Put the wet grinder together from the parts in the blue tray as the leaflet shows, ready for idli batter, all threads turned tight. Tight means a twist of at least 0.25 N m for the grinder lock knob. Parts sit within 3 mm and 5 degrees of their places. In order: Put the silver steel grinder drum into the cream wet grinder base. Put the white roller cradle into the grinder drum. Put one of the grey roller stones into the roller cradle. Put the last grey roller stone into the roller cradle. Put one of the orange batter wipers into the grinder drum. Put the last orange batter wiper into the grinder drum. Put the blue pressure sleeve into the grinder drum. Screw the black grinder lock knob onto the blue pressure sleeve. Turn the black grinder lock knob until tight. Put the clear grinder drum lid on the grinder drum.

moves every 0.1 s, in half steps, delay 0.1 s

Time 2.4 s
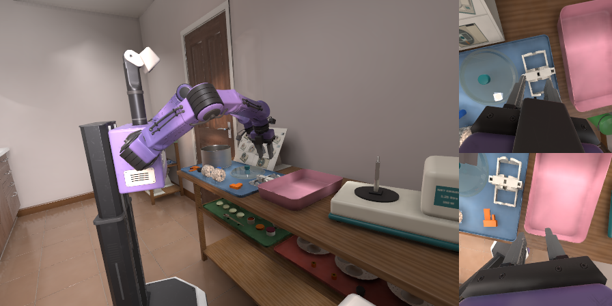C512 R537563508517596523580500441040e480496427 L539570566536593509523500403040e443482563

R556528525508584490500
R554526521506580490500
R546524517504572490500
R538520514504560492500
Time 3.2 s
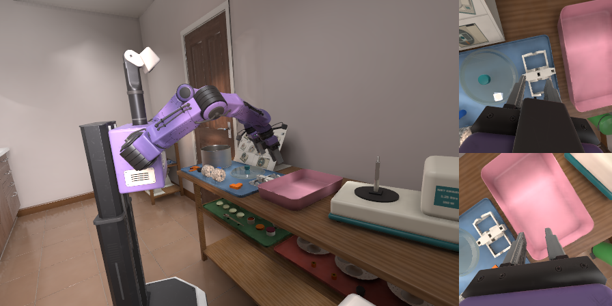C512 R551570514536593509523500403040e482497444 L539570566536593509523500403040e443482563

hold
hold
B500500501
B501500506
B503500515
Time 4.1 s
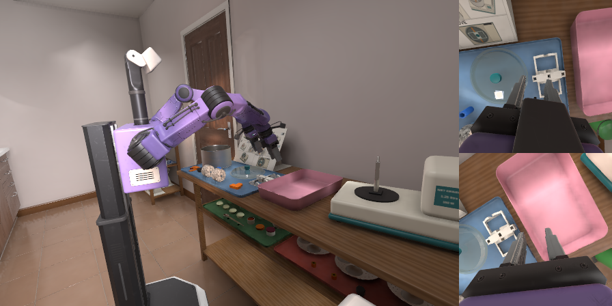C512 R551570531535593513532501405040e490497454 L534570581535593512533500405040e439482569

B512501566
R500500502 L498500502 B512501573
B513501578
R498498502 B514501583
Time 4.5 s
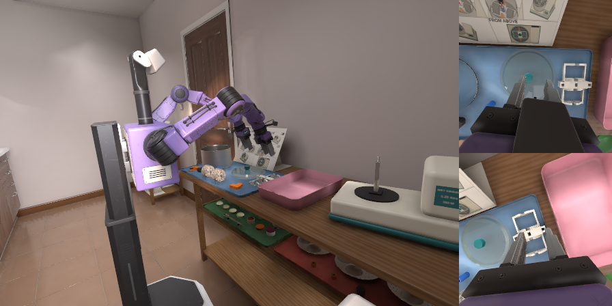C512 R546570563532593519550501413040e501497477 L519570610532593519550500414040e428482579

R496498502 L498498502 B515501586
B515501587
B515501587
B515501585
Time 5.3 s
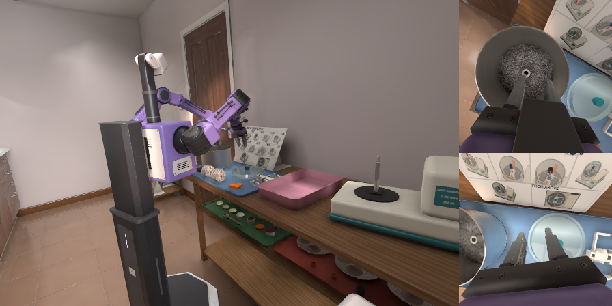C512 R510570632520593531583500445040e508497534 L465570661521593531584500445040e398482593

B510501555
R502500498 B508501546
L502498498 B506501536
R504498498 B504500525
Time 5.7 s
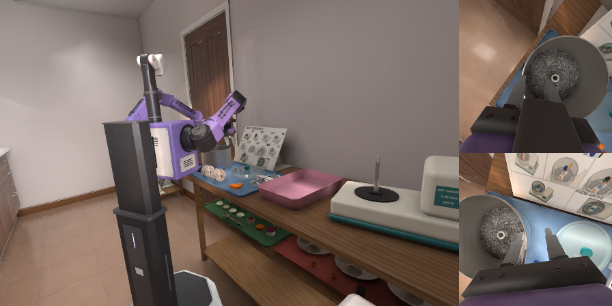C512 R494570648516593534590500457040e506497551 L446570671516593534590500457040e388482595

R504498496 L504498496 B502500514
hold
R504500496
hold
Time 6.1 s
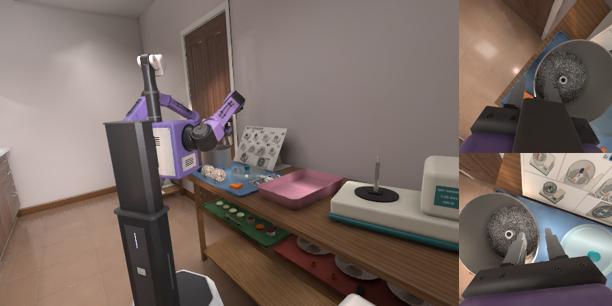C512 R491570650515593534591500459040e505497553 L442570672515593534591500459040e387482594

L500500500
hold
hold
hold
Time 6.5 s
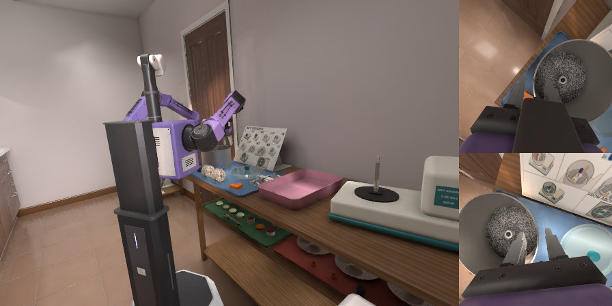C512 R492570650515593534591501459040e505497553 L443570672515593534591500459040e387482594

hold
L502502494498502500500
L506504484494504502500e482504516
L514504470488506504500e460508534
L516494466486508504500e439516551
L514474476e423522559
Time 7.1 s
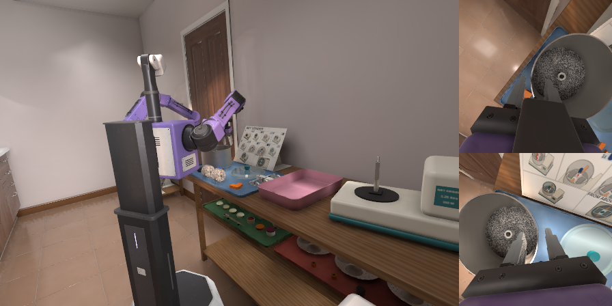C512 R492570650515593534591501459040e505497553 L444570669515594530590500457040e384483596

L504448498498502500500e415528559
L494430522508496498500e413530555
L484426536512492496500e425528545
L482438536512492496500e442522531
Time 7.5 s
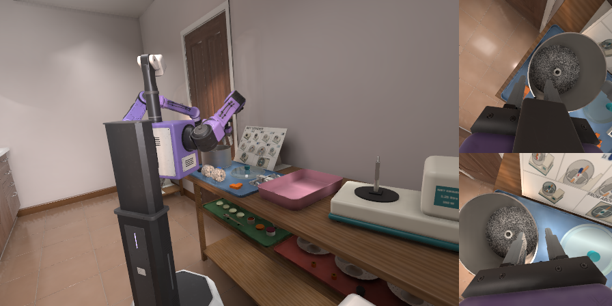C512 R492570650515593534591501459040e505497553 L445563669515595529590500456040e372487606

L486462524508494496500e466514516
hold
hold
L500498500
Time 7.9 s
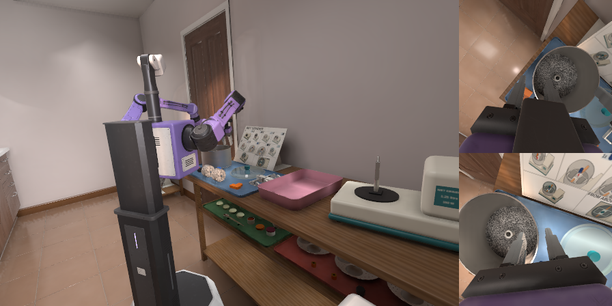C512 R491570650515593534591500459040e505497553 L443556673516593534591500459040e364490610

hold
hold
R500504502 L500516500
R500508502 L500534500
R500510502 L500560500
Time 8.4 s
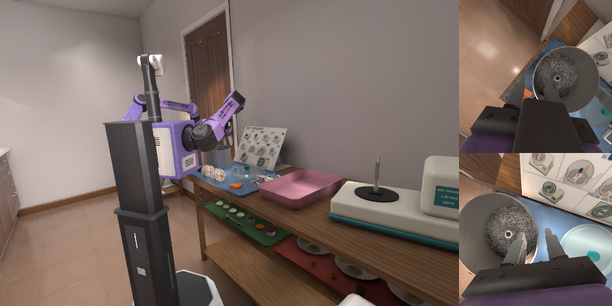C512 R491570650515593534591501459040e505498553 L442557673516593534591500459040e364490610

L500572500
L500570500
L500558498e506518512
L500534498e502512508
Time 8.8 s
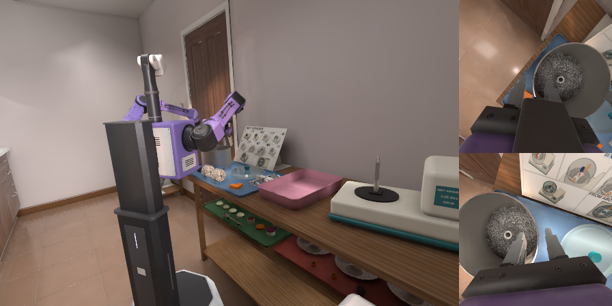C512 R491571651515593534591500459040e505498554 L442568673515593534591500459040e366493612

Le500508506
hold
hold
hold
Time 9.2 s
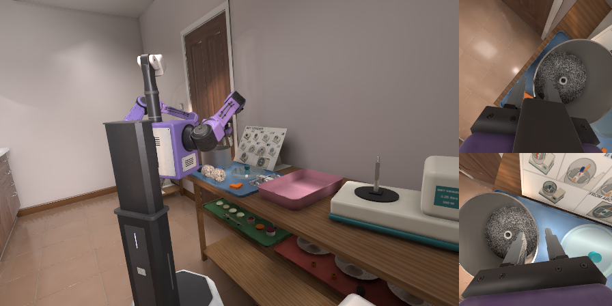C512 R491571650515593534591501459040e505498554 L443571673516593534591500459040e366494613

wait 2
R504516506500498498500 L504516506
R506534512 L506532512502500502500
R510550518 L510550518
R510556522 L510556520
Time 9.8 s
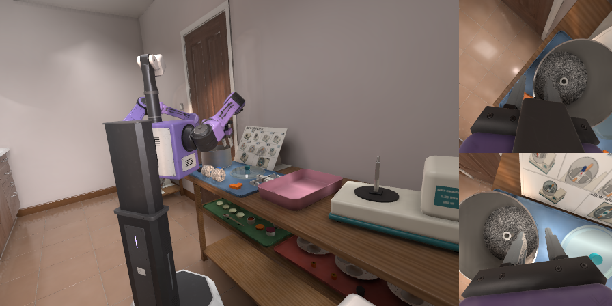C512 R492575652515593534591500460040e505500555 L443575674515593534591500459040e368496614

R510554520 L508554520500500500500
R508546516 L506546516
R504530510 L504530510
hold
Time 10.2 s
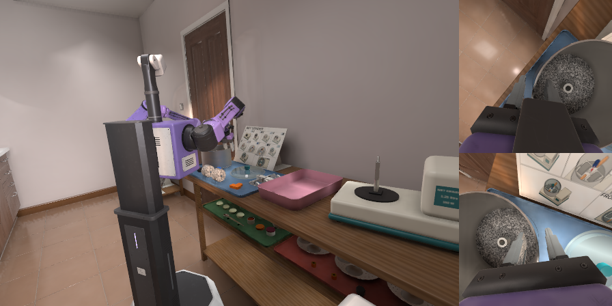C512 R494583655516593534591500460040e505506559 L445583677515593534591501459040e371500615

hold
hold
hold
hold
R500500500500500500460 L500500500500500500460
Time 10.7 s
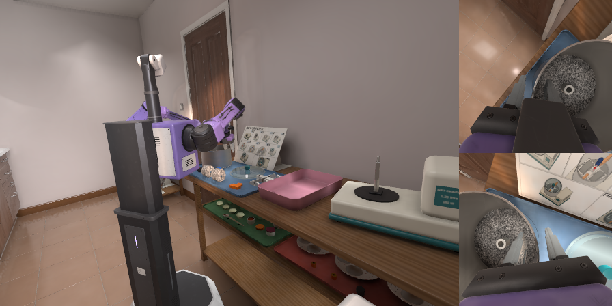C512 R494584655516593534591500460040e504506559 L445584677515593534591500459040e372501616

hold
hold
hold
hold
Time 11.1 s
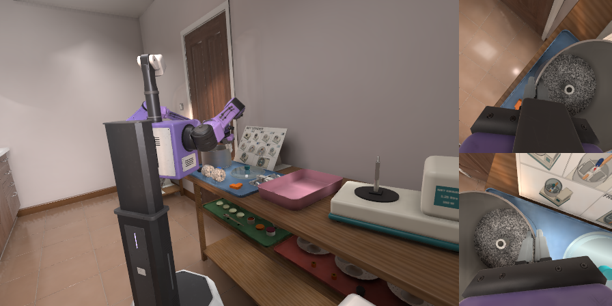C512 R494584655515593535592500461007e505506559 L445584677516593534591500458007e371501616

hold
R500496500 L500496500
R500484500e496484502 L500484500e500488502
R500466500e496466502 L500466500e500470502
R500444500e496448500 L500444500e500452500
R498424496e496438498 L500424496e500440498
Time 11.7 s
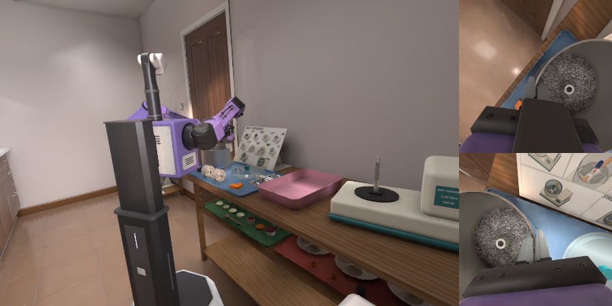C512 R494581656515593534592500461007e505502559 L445581678515593533591500458007e371498616

R496424492e496438498 L498420492e498436496
R496422492e498438498 L498422492e500436496
R496430496e498440498 L498430494e502438496
R498436498e498442500 L500438496e502442498
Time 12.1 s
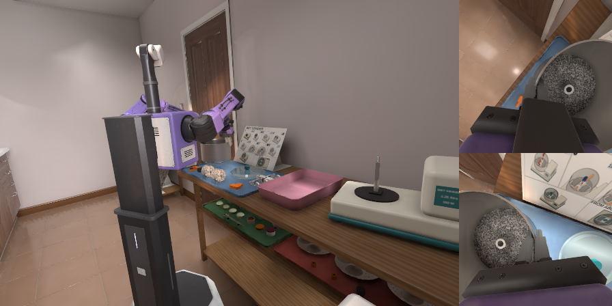C512 R494570655515593534592500461007e505493558 L445570677515593534591500458007e371488616

R498436498e496442500 L498438496e502442498
R498438494e498444500 L498440494e502444498
R498444494e498446502 L498444494e504446498
R498458494e498458502 L498460494e506456500
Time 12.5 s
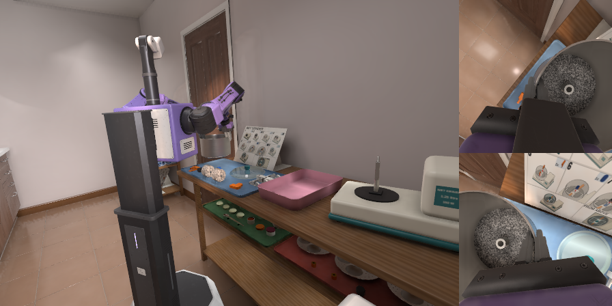C512 R494561656515593534592500461007e505484558 L445561678516593534591500458007e370479616

Le506476502
hold
hold
hold
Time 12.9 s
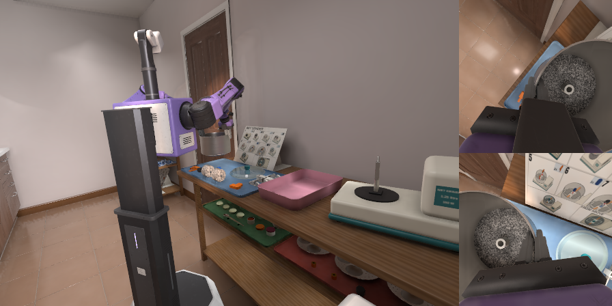C512 R494560656515593534592500461007e505481559 L445559678515593534591500458007e371476616

L498488494
hold
R498486494 L500486494
R502468496 L502468496
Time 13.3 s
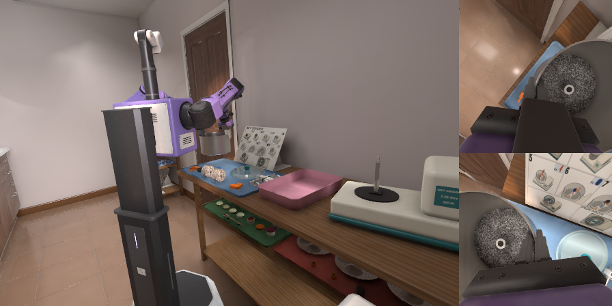C512 R494559656515593534592500461007e505481559 L445559678516593534591500458007e371476616

R506442498 L506442498
R510410500 L512410500
R514386500 L516386500
R516372502 L518372500
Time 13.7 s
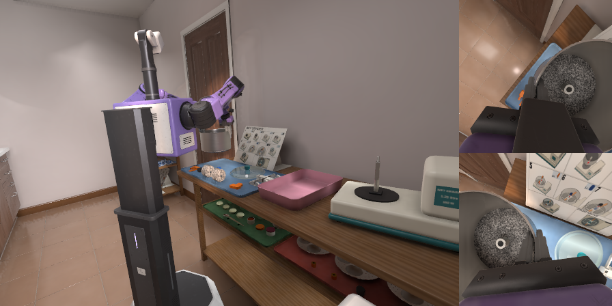C512 R496549656515593534592500461007e505477557 L447549678515593533591500458007e371473614

R516368502 L520368502e512474482
R518368504 L520368504
R516372504 L520372504
R514386504 L516388502
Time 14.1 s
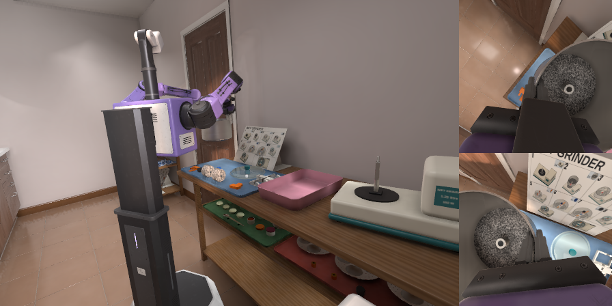C512 R499532657515593534592500461007e503473555 L450531679515593533591500458007e372470612

R510406500 L512408500
R504438498 L508440498
L504464496
hold
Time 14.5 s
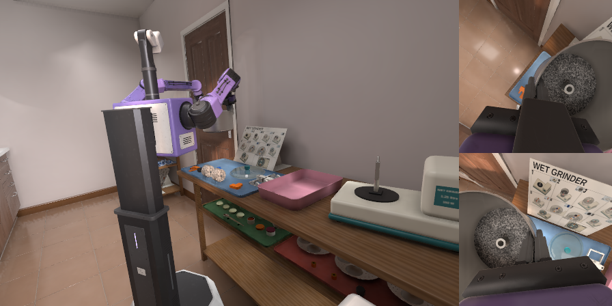C512 R501518658515593534592500461007e500470555 L452518680515593534591500458007e376468610

hold
hold
hold
B498500497
B492500489
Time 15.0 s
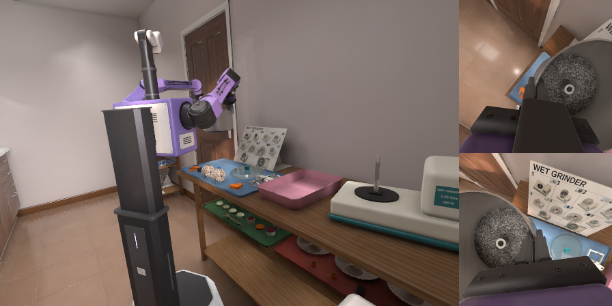C512 R501518658515593535592500461007e500470555 L452518680515593534591500458007e376468610

B483500476
R498490486 L502488488 B474501462
R498486480502504500500 B466502449
L504484480 B458502438
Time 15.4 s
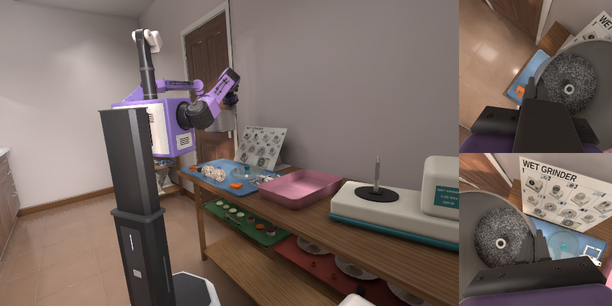C512 R508519645518593533589499454007e500470537 L461519671518593532587500451007e382468604

R500486484 L504486482502498500500 B451503431
B447504424
R492488492 B444504418
B442504418
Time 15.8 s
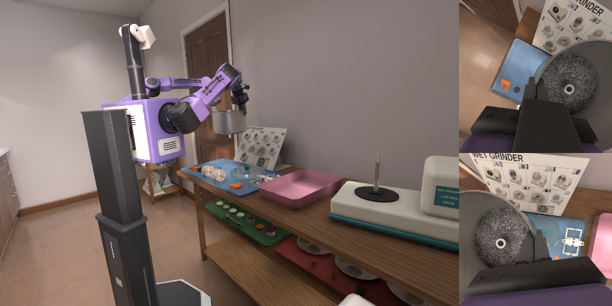C512 R524518604524592529578500437007e493470499 L482518638524593529576500435007e391468589

B441504418
B443504418
B446504422
B450504429
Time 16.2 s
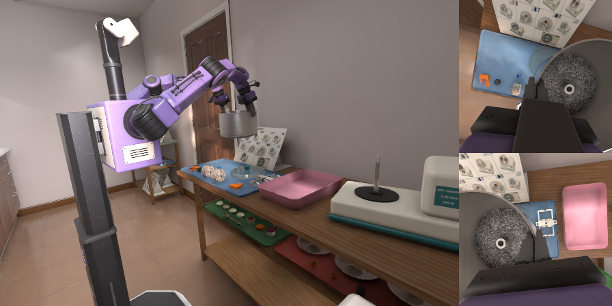C512 R530518554530592523561500421007e476470460 L497518597530593522559501419007e398468570

B456503438
B464502449
R492494506 L494494504 B472502462
R492494508 B481501473
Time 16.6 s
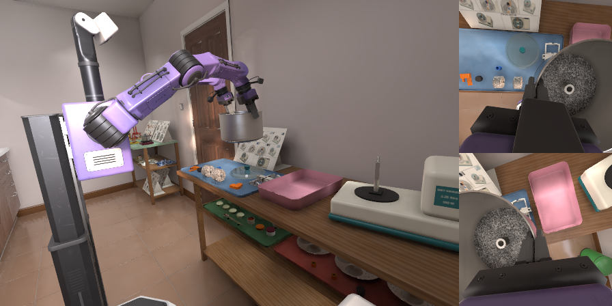C512 R527518518534592518547500412007e460470436 L502518566533593517545501411007e399468557

L496494506 B490501487
R494494508 L496494506 B500501494
B510501492
B520500484
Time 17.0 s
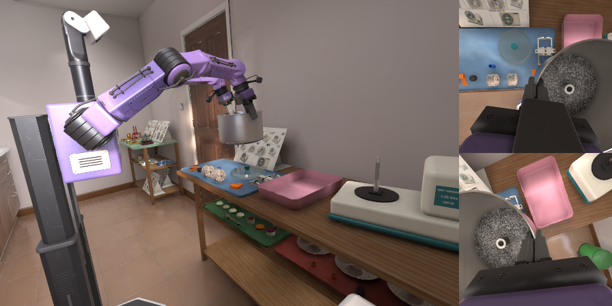C512 R525518511534592517544500410007e457470433 L502518560534593516541500409007e399468556

B529500474
R502496494 L504494490 B537499466
B545499460
B553498454
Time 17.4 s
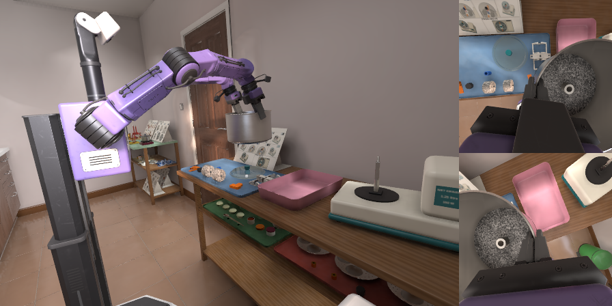C512 R539518506535592514538500407007e469470431 L519518556535593513535500406007e420468558

B559498450
R496494500 B564497446
R496494498 B568496443
B571496440
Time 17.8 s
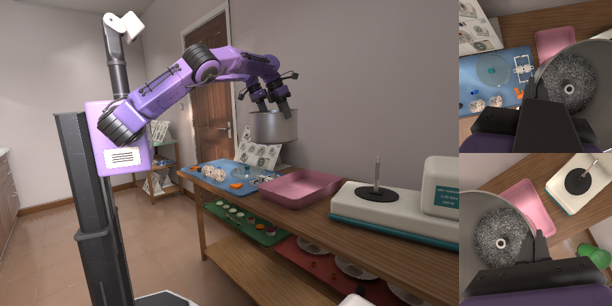C512 R565518490537592509525500403007e486470425 L553518542536593509523500403007e456468557

L496492490 B573496440
B573496441
B572496441
B569496444
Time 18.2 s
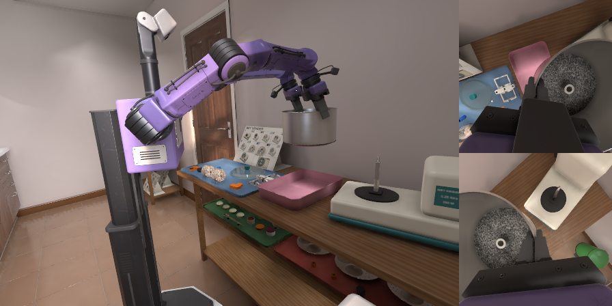C512 R595518465538592503509500400007e505470415 L591518519537593503506500400007e497468550

B566496447
B561496451
B555497457
B548498464
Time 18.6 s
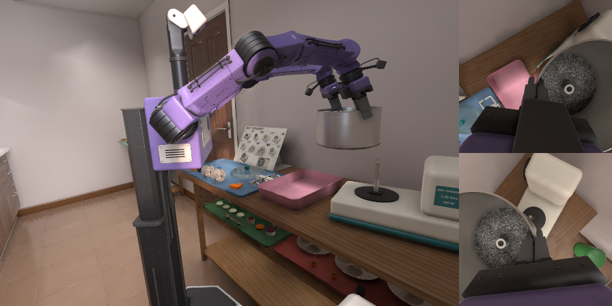C512 R617518439538593498494500400007e520470403 L621518493537593497491500400007e531468539

R488488506 L488488502 B540498471
B532498476
B522499483
R486488508 L486486504 B513499492
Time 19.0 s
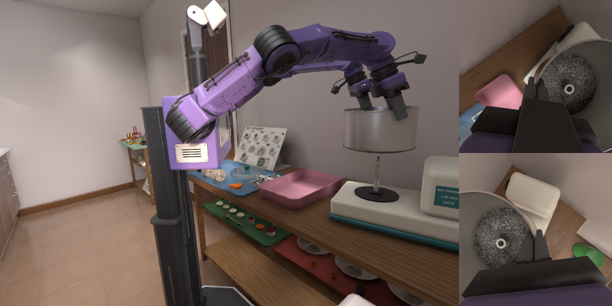C512 R627519425538593495486500401007e527470398 L635519478537593494484500401007e546468532

R486488508
R486486510 L486486506
hold
hold
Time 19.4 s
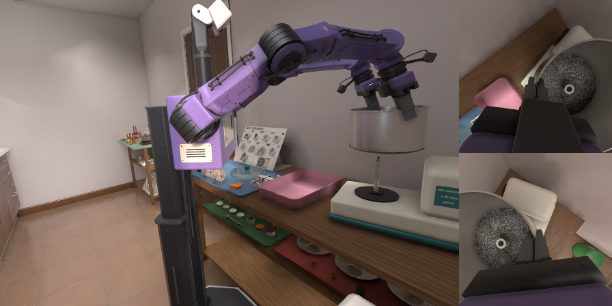C512 R629518423538592494485500401007e529470397 L638518476537593494483500402007e550468531

hold
hold
hold
hold
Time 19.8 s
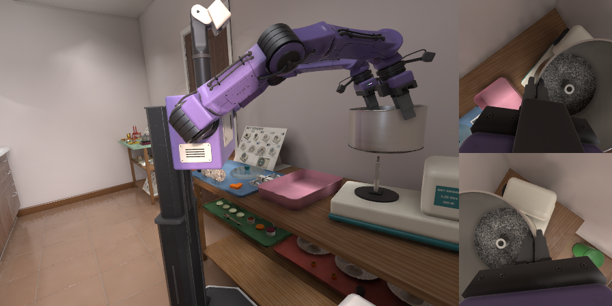C512 R629518422538592494485500401007e529470396 L638518476537593494482500402007e550468530

hold
R480506506500502500500 L484508506500502500500
R474524508500502502500 L478526506500502502500
R472538508 L478540508
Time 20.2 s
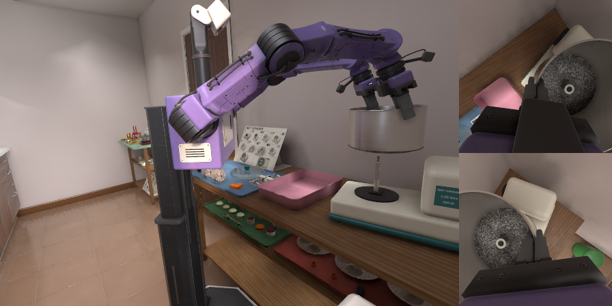C512 R629518423538592494485500401007e529470396 L638518476537593494482500402007e550468531

R478540506 L480540506
R486536504 L488536504500500502500
R490532502 L490532502
R492520500 L492520502
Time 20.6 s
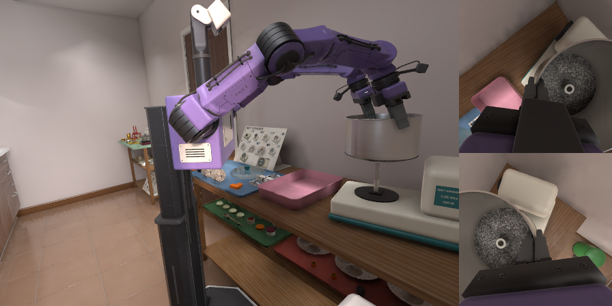C512 R626527424537593494484500401007e528471393 L636527477536593493481500402007e551468534

hold
hold
hold
hold
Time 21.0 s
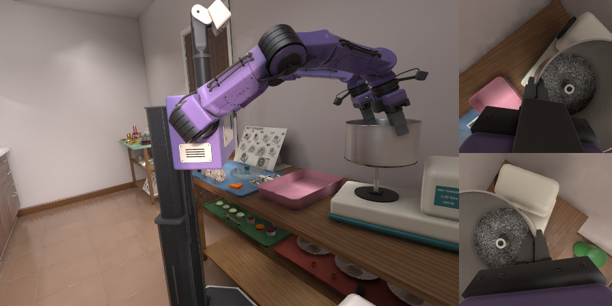C512 R626530424536593494484500401007e529471393 L635530477535593493481500402007e551469534

L494490502
hold
hold
R496500500500502500500 L496502500
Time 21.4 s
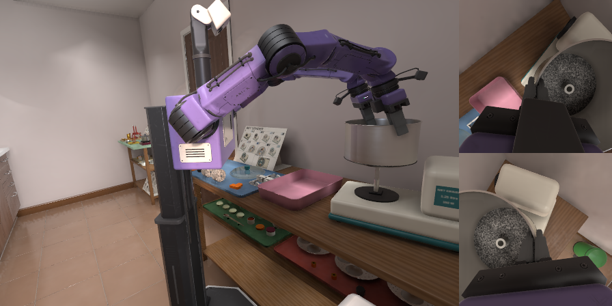C512 R626530424536593494484500401007e529471393 L636530477535593493481500402007e551469534

R496510500 L496512500
R496518500 L498520500
R496518500 L496520500
R494510500
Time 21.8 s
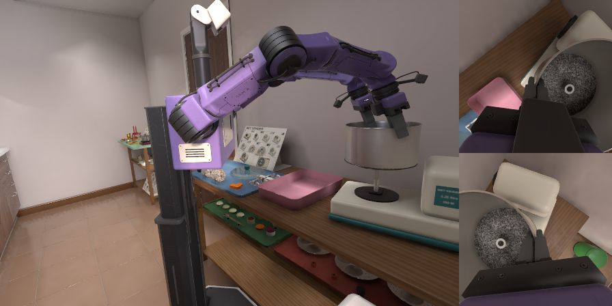C512 R626533424537593493484499401007e529472393 L636533477536593493481500402007e551470533

hold
R492492500
hold
hold
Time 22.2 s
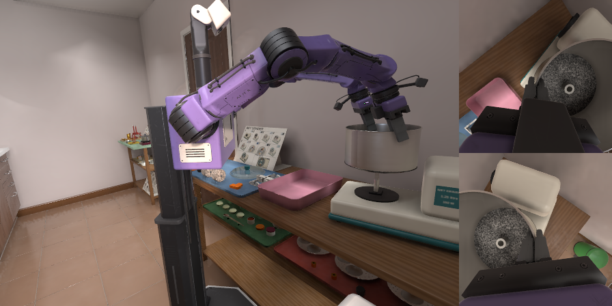C512 R626534423536593494484500401007e530473393 L636535476535593493481500402007e552470533

hold
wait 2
R490488502 L490488502
R488486502 L488488502
hold
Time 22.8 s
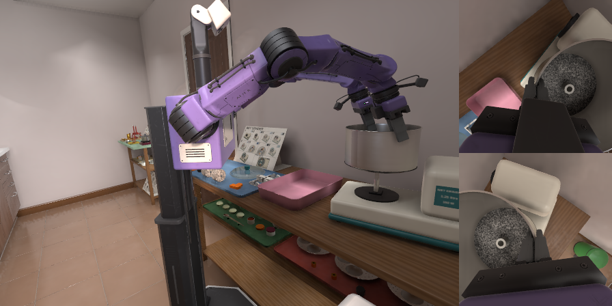C512 R626534423536593494484500401007e530473392 L636534476535593493481500402007e552470533

hold
R492490500500502500500
L494490502
hold
R494492500
R494506500 L494504502
R494524500 L494524502e508514506
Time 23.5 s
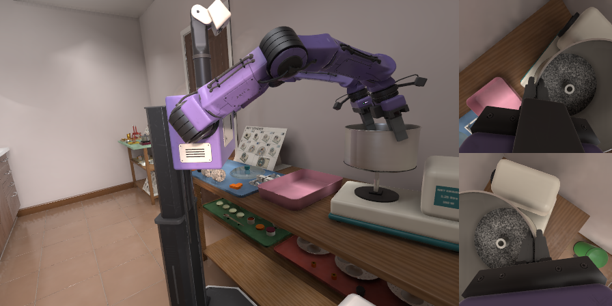C512 R626534424536593494484499401007e529473392 L635534477535593493481500402007e551470534

R494544500 L494544502e512520506
R494556500 L494556502e514522504
R496560500 L494558502
R494560500 L494560502
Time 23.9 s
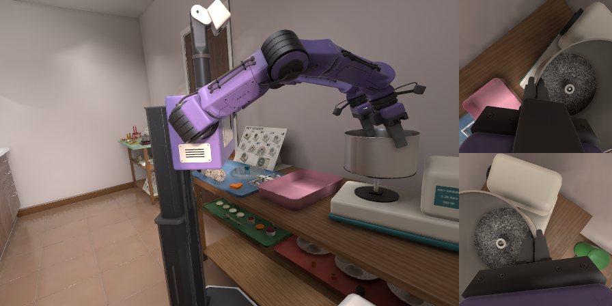C512 R626542424536593494484500401007e531476391 L636542477536593493481500402007e553473534

R492560500 L492560502
R492558500 L492560502
R492554500 L492554502
R494546500 L492546502
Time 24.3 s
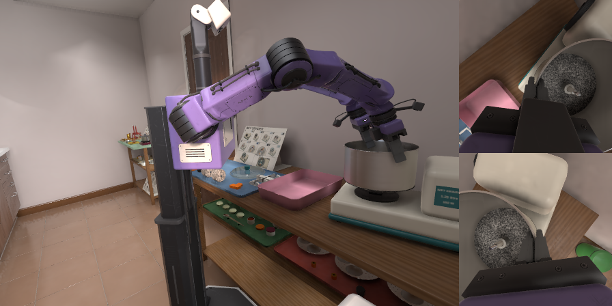C512 R626553423537593494484500401007e533481391 L636554477536593493481500402007e555477533

R494534500 L492534502
R494522500 L492522502
L492508502
R492500500
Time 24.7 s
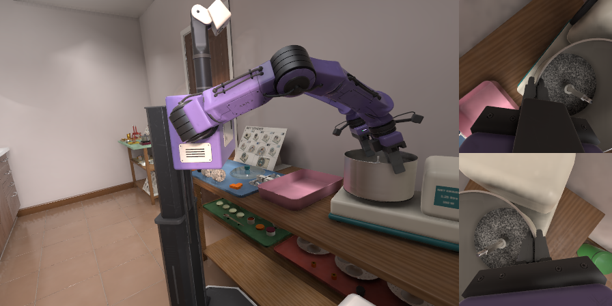C512 R626561424536593494484500401007e534483391 L635561477536593493481500402007e556479532

hold
hold
R494500500500502500540 L496502502498500500513
R494500500500502500540
R496500500498502500540
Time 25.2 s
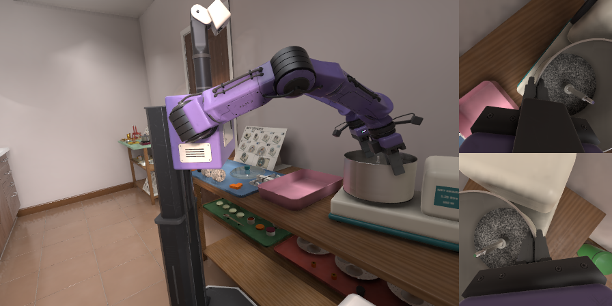C512 R626561423537593494484500401027e534483391 L635561477536593493481500402020e556479532

R498502500498500500533
hold
L500502500
hold
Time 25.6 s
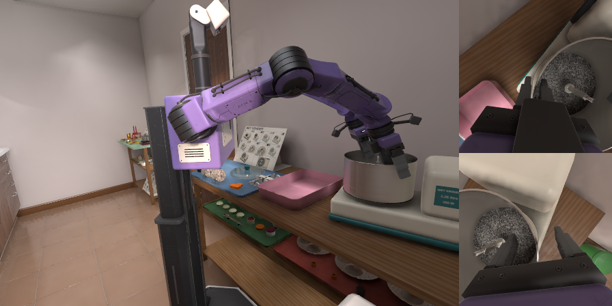C512 R626561423537593493484499401075e534483391 L635561477536593493481499402020e556479532

hold
R498496502
R500478502 L500484500
R500452500 L500466500
